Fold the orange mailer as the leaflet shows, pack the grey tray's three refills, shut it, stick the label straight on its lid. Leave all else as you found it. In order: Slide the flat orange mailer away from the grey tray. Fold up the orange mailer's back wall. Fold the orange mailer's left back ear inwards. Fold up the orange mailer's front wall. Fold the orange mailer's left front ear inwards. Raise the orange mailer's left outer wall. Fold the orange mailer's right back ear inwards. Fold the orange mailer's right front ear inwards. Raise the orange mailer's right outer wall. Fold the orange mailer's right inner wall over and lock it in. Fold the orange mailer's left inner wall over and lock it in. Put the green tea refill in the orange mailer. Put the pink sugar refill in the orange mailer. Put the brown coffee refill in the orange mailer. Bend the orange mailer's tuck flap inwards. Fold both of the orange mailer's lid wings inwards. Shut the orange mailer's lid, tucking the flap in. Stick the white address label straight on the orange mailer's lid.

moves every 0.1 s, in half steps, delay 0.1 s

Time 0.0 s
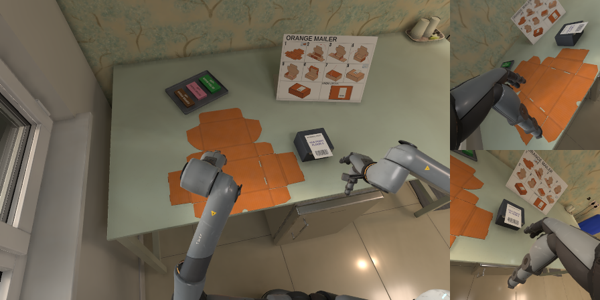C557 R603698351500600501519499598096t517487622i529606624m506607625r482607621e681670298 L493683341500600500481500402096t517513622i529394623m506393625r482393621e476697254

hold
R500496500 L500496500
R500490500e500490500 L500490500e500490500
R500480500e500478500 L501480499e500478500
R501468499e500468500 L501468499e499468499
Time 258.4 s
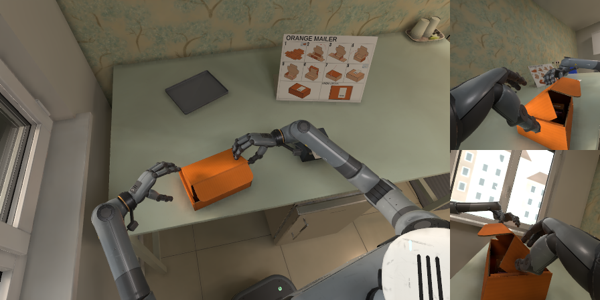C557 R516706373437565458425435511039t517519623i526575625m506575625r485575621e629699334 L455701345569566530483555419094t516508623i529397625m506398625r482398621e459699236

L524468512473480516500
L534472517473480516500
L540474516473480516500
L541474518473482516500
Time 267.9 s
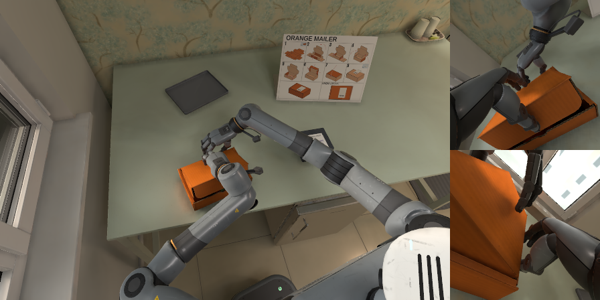C557 R489722390475596491410474465040t516519623i526575625m506575625r485575621e587677346 L496708360495599511543512411084t516504624i528406626m506403625r483407621e452680263

L497510500513498507500
L497508500511498506500
L499504501
hold
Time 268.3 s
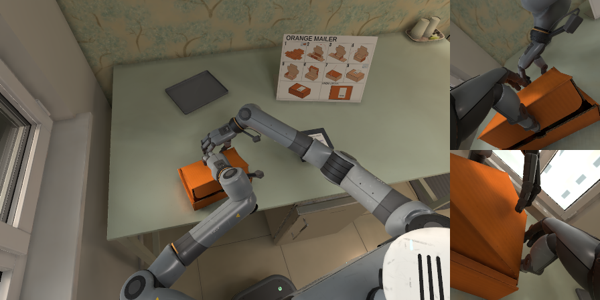C557 R489722390475596491410474465040t516519623i526575625m506575625r485575621e587677346 L496709360492598517543519412084t516504624i528406626m506403625r483407621e452681261

Ri500500499 Lt500493501i500501500m500501500
Lt501492501i500502500r500501500
Lt501491501i500502500m500502500
Lt501490501i500503500m500502500
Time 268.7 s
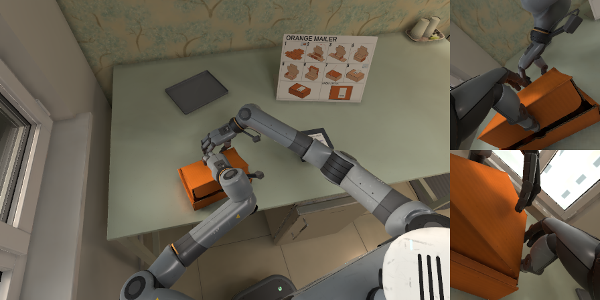C557 R489722390475596491410474465040t516519623i526575624m506575625r485575621e587677346 L496709360492598517543519412081t516503624i528407626m506403625r483407621e452681261

Lt501489501i500503500m500503500r500501500
Ri500501501 Lt501488501i500504500m500503500r500502500
Lt501488501i500504500m500503500r500502500
Lt501487500i500504500m500503500r500503500
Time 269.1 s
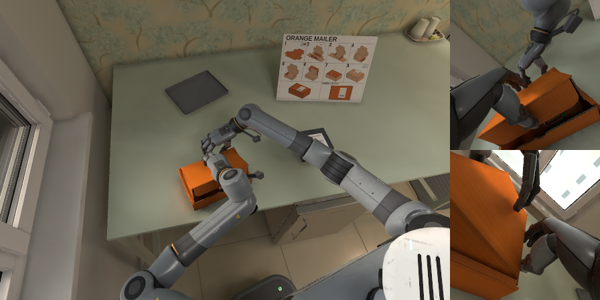C557 R489722390475596491410474465040t516519623i526575624m506575625r485575621e587677346 L496709360492598517543519412072t516498625i527411626m506407625r483408621e452681261

Lt501487500i500504500m500503500
Lt501486500i500505500m500504500r500503500
Lt501486499i500506499m500505499r500504500
Lt501485498i500507499m500506499r500505500
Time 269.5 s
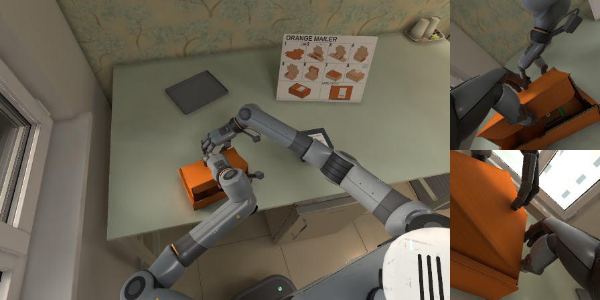C557 R489722390475596491410474465040t516519623i526575625m506575625r485575621e587677346 L496709360492598517543519412060t516490625i527416626m506411625r484412621e452681261

Ri500499500 Lt501484497i500508499m500507499r501506500
Lt502484497i499510499m500510500r501509500
Lt501489498i499510499m500509500r501510500
Lt501494499r501509500
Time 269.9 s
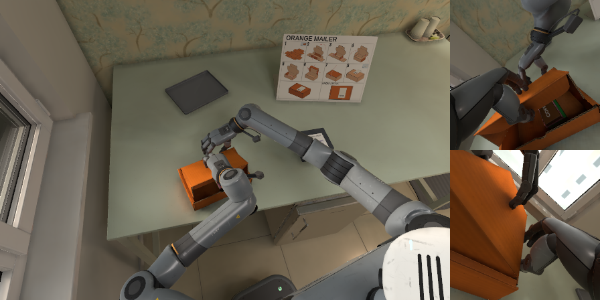C557 R489722390475596491410474465040t517519623i526575625m506575625r485575621e587677346 L496709360492598518543519412042t517479623i526421625m506419624r484420621e452681261

Lt501497500i500506499
Lt501499500i500504499r500501500
Lt500499500i500502500m500502500
L501502496496500499500t500499500i500500501m500501500
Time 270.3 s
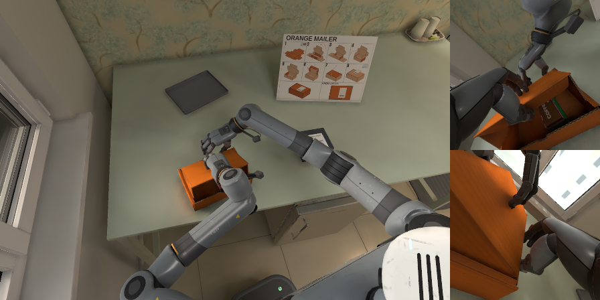C557 R489722389475596491410474465040t517519623i526575625m506575625r485575621e587677346 L495709360491598518543520412042t517481623i526424624m506421624r485425621e452681261

L503502494493500496500i500499501m500499500r500499500e497492503
L503502491493500496500t500498500i500499500m500499500r500499500
L503504491494500497500i500501499
L504506493494500497500t500498499i500501499r500501500
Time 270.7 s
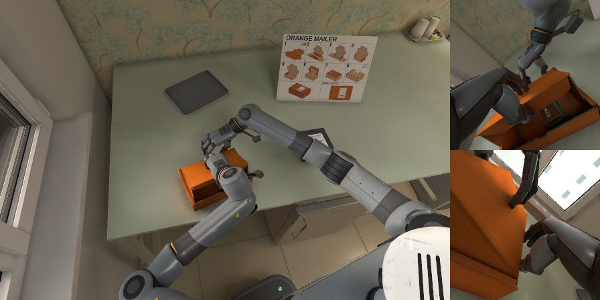C557 R489722389475596490410474465040t517519623i526575625m506575625r485575621e587677346 L496709359493599515543517411048t516484624i527420625m506418625r485422621e451680261

L504506493t500500499i500499500m500498500r500498500
L504508493t500508500i501492500m500492500r499491500
L503510494500500500500t501513500i501489500m500488499r499485499
L501508496t501513500i501489500m500489500r499487499
